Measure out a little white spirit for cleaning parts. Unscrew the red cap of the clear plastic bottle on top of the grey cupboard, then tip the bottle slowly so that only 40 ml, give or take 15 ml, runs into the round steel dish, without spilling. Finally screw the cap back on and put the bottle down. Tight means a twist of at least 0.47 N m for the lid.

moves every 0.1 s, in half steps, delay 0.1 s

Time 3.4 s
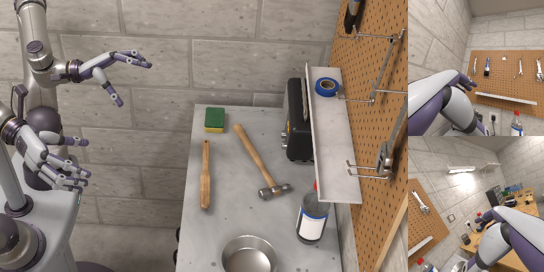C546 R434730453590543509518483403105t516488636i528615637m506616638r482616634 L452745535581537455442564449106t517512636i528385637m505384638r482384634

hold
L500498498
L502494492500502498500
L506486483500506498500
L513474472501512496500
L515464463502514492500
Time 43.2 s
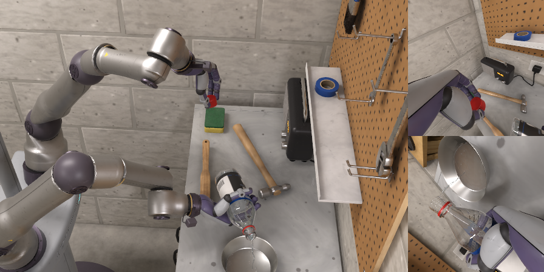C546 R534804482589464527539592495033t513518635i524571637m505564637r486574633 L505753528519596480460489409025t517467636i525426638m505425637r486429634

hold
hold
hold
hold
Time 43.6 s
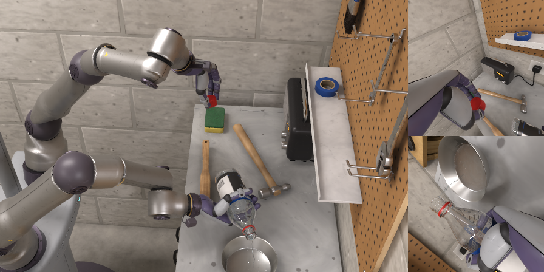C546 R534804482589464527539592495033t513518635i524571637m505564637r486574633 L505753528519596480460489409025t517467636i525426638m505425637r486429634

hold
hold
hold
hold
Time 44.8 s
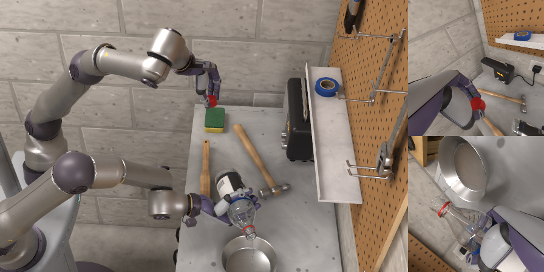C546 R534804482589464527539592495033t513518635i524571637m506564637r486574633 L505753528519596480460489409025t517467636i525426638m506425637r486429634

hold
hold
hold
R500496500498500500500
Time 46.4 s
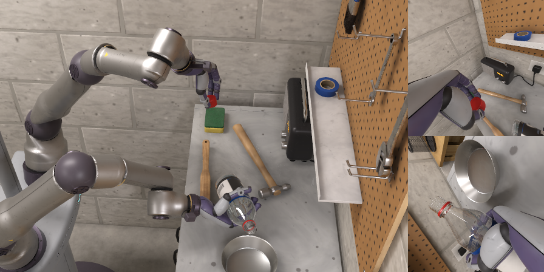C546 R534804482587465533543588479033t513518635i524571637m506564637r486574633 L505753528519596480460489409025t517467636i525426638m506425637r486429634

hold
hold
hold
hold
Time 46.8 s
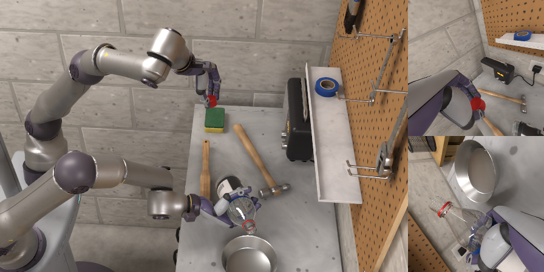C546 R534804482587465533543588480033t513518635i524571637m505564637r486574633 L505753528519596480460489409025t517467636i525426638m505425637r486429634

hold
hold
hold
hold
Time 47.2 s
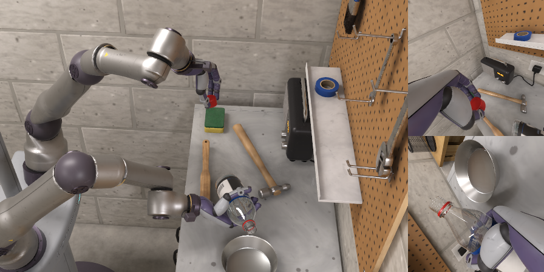C546 R534804482587465533543588480033t513518635i524571637m505564637r486574633 L505753528519596480460489409025t517467636i525426638m505425637r486429634

hold
hold
hold
hold
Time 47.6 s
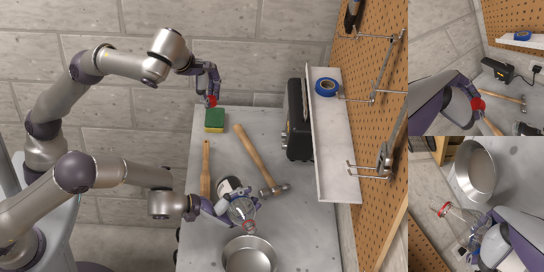C546 R534804482587465533543588480033t513518635i524571637m505564637r486574633 L505753528519596480460489409025t517467636i525426638m505425637r486429634

hold
R500490498494500501500
R501480496488500499500
R501472494484500496500
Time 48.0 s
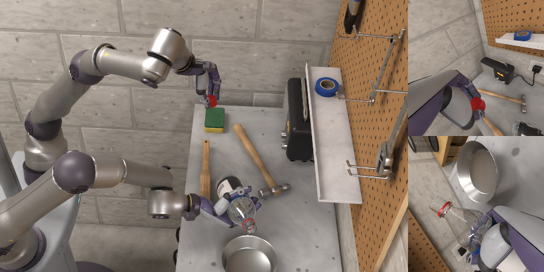C546 R534803481587465535544587476033t513518635i524571637m505564637r486574633 L505753528519596480460489409025t517467636i525426638m506425637r486429634

R501468494481500495500
R500464498475500494500
R499464506473500493500
R496466517471500493500
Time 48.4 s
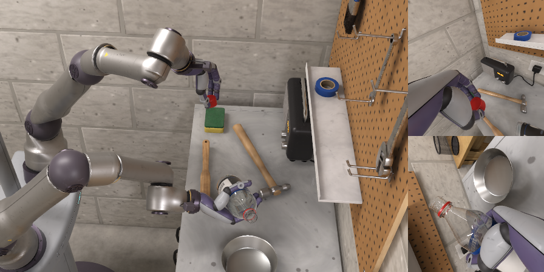C546 R534796481585467540548579462033t513518635i524571637m505564637r486574633 L505753528519596480460489409025t517467636i525426638m506425637r486429634

R491464529469498490500
R489466536469498490500
R488470542468498488500
R487474544468498488500
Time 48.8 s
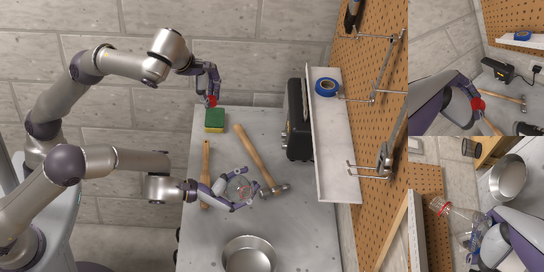C546 R531789488583471549554564446033t513518635i524571637m505564637r486574633 L505753528519596480460489409025t517467636i525426638m506425637r486429634

R487478544468498488500
R488480542468498488500
R487484544468498488500
R488488542470498488500
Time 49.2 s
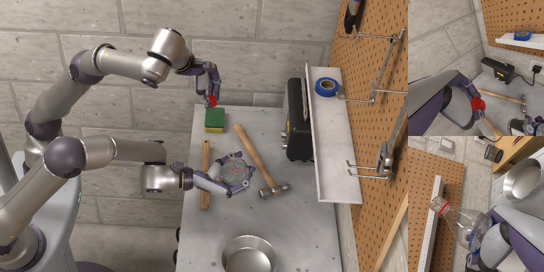C546 R528785498579477557561543433033t513518635i524571637m505564637r486574633 L505753528519596480460489409025t517467636i525426638m506425637r486429634

R487492544469496490500
R488496542467496490500
R488498542470498488500
R488502542470498488500
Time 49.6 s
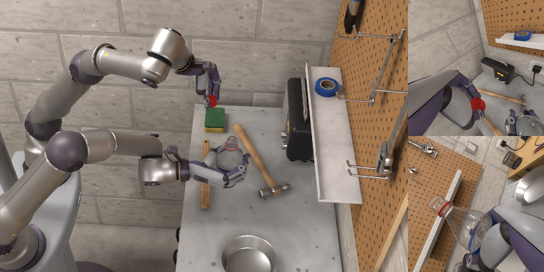C546 R526784506576484562565523427033t513518635i524571637m506564637r486573633 L505753528519596480460489409025t517467636i525426638m505425637r486429634

R488504542470498488500
R488508540470498488500
R488512542469498490500
R488514540469498490500
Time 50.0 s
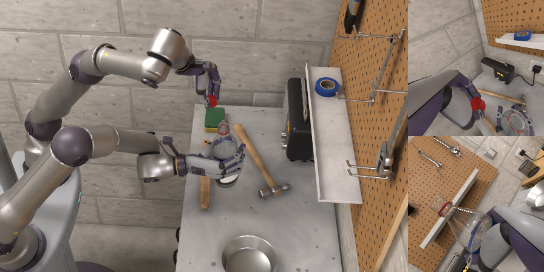C546 R523786516574491566567500425033t514518635i524571637m506564637r486573633 L505753528519596480460489409025t517467636i525426638m506425637r486429634

R488516538472498489500
R489516534476498490500
R491516529479498493500
R495510519484498496500
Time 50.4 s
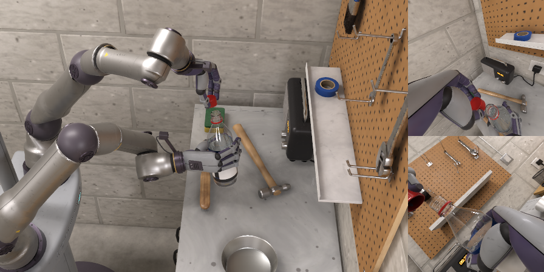C546 R520790525573500568567477429033t514518635i524571637m506564637r486573633 L505753528519596480460489409025t517467636i525426638m505425637r486429634

R497506512490498498500
hold
hold
R500498500498500501500
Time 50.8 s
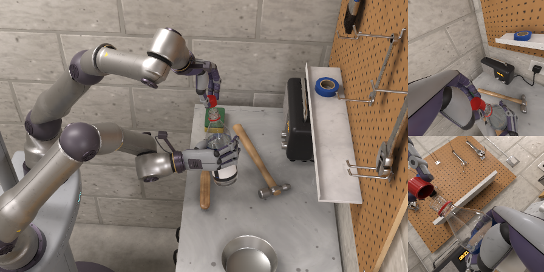C546 R519792527572503569567472431033t514518635i524571637m505564637r486573633 L505753528519596480460489409025t517467636i525426638m505425637r486429634

hold
hold
Rt502522497i499485497m500494498r500499500
L502504500
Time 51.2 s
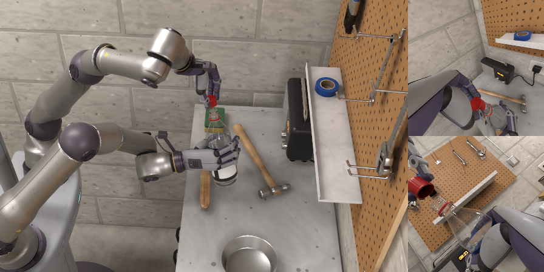C546 R519792527572503569567471431033t514518635i524571637m505564637r486573633 L505753528519596480460489409025t517467636i525426638m506425637r486429634

L504510501498500500500
L503512503496500501500
R500498500498500500500 L501510502
L503510503498500501500
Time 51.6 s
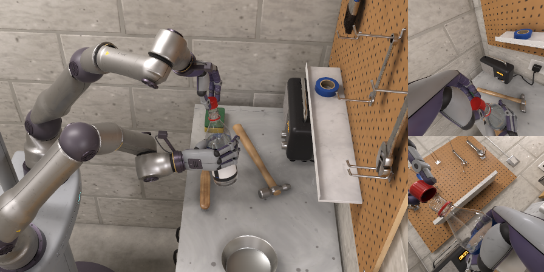C546 R520792527572503569567471431034t513517635i524572638m506564637r486573633 L506755528519596478460487409025t517467636i525426638m506425637r486429634

L504510501
L502510499498502500500
L500510498
L502512499
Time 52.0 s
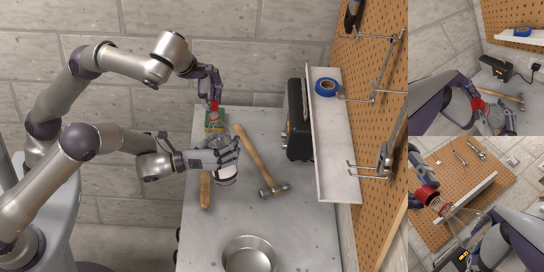C546 R520792527572503569567471431034t513517635i524572638m505564637r486573633 L506757528518595477459486410025t517467636i525426638m506425637r486429634

L503512497
L500510498
L501512496t505464484
L503514497t506459480i498527489m500516493
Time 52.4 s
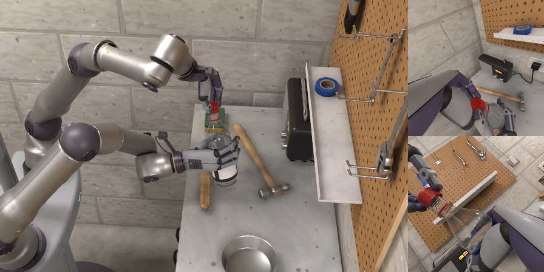C546 R520792527572503569567471431034t512517635i524571638m505564637r486573633 L506759528519595477459486410025t517467636i525426638m505425637r486429634

L503516495t507454475i497531487m500518492
L503516495t507451473i497532486m500519492
R500498500 L500498500500500500500
Rt507522498i499484496m500495498r500499500 L498496500
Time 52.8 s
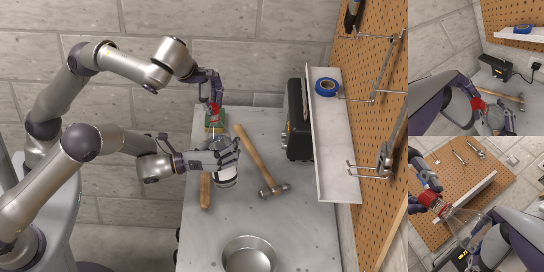C546 R520793527572503569567471431033t511518635i524571638m505564637r486573633 L507760528519595477460486410024t516467636i525426637m505425637r486429634

hold
hold
hold
hold
